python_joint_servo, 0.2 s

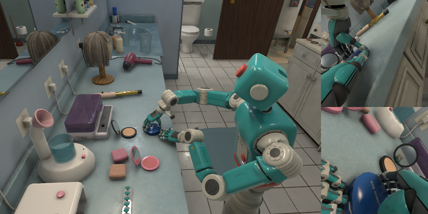R joints 53 60 -39 103 64 -67 17, 411 -213 834, 0 6 -100, 96 27 1, 63, tips 6 -4 81, 13 72 81, 1 70 82, -10 68 80, -17 61 71. L joints 52 0 -68 99 18 -65 49, 324 -166 804, 4 -35 -94, -79 57 -24, 19, tips 37 -69 49, 17 -95 64, 3 -101 68, -12 -95 64, -26 -82 55. Torso joints 255. Camera 452 565 1483, -7 -83 -56, -100 7 3
right.servo_j([0.926, 1.042, -0.681, 1.793, 1.115, -1.166, 0.298])
right.gripper.move(0.063)
right.move_thumb(0.006, -0.004, 0.081)
right.move_index(0.013, 0.072, 0.081)
right.move_middle(0.001, 0.070, 0.082)
right.move_ring(-0.010, 0.068, 0.080)
right.move_little(-0.017, 0.061, 0.071)
left.servo_j([0.912, -0.001, -1.195, 1.729, 0.316, -1.129, 0.860])
left.gripper.move(0.019)
left.move_thumb(0.037, -0.069, 0.049)
left.move_index(0.017, -0.095, 0.064)
left.move_middle(0.003, -0.101, 0.068)
left.move_ring(-0.012, -0.095, 0.064)
left.move_little(-0.026, -0.082, 0.055)
torso.move(0.255)

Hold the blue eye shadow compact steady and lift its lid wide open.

right.servo_j([0.958, 1.025, -0.687, 1.764, 1.151, -1.219, 0.287])
right.gripper.move(0.050)
right.move_thumb(0.009, 0.028, 0.079)
right.move_index(0.012, 0.043, 0.085)
right.move_middle(0.003, 0.048, 0.081)
right.move_ring(-0.008, 0.059, 0.081)
right.move_little(-0.018, 0.061, 0.071)
left.servo_j([0.958, -0.023, -1.237, 1.707, 0.291, -1.202, 0.847])
left.gripper.move(0.020)
left.move_middle(-0.008, -0.103, 0.063)
left.move_ring(-0.012, -0.096, 0.064)
